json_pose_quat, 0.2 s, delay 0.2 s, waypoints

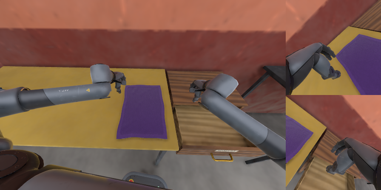R 561 -211 380, 8 -2 -100, 100 1 8, 51, tips 17 13 124, 27 80 125, 6 81 125, -16 81 121. L 559 209 383, 9 0 -100, -100 1 -9, 51, tips 17 -13 124, 27 -81 125, 6 -81 125, -16 -80 121. Base. Head 9 49. Camera 128 12 828, 65 10 -75, 15 -99 0
{"right": {"position": [0.561, -0.211, 0.380], "rotation": [0.034, 0.704, 0.709, 0.022], "gripper": 0.051, "thumb": [0.017, 0.013, 0.124], "index": [0.027, 0.080, 0.125], "middle": [0.006, 0.081, 0.125], "ring": [-0.016, 0.081, 0.121]}, "left": {"position": [0.559, 0.209, 0.383], "rotation": [0.029, -0.704, 0.709, -0.032], "gripper": 0.051, "thumb": [0.017, -0.013, 0.124], "index": [0.027, -0.081, 0.125], "middle": [0.006, -0.081, 0.125], "ring": [-0.016, -0.080, 0.121]}, "base": [0.000, 0.000, 0.000], "head": [0.151, 0.850]}

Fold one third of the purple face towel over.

{"right": {"position": [0.560, -0.211, 0.380], "rotation": [0.035, 0.702, 0.711, 0.021], "index": [0.026, 0.080, 0.125], "ring": [-0.015, 0.080, 0.121]}, "left": {"position": [0.558, 0.209, 0.384], "rotation": [0.030, -0.704, 0.709, -0.032], "index": [0.026, -0.080, 0.125], "ring": [-0.016, -0.081, 0.121]}, "base": [0.012, 0.001, 0.100], "head": [0.168, 0.840]}
